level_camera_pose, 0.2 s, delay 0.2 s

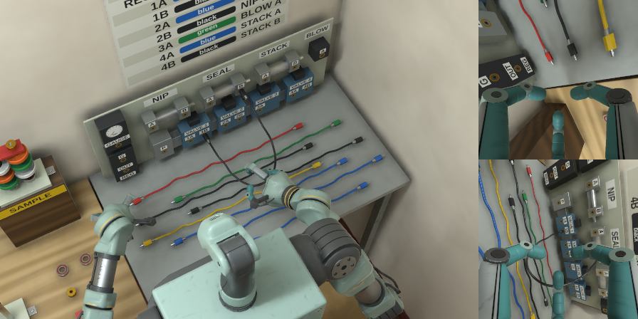R 25 1570 875, -63 46 63, 33 -58 75, 42, tips 0 -29 133, 25 15 132, -25 15 132. L -347 1659 802, -14 82 55, 47 54 -69, 41, tips 0 29 133, 25 -14 132, -25 -14 133. Base. Camera 1761, -1 86 51, 100 1 0
R506893469437546563533442575042t500500500i500500500m500500500 L413915450486582555547554431041t500500500i500500500m500500500 B500500500

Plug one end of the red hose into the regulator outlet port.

L417923468491597524547525416041m500500499
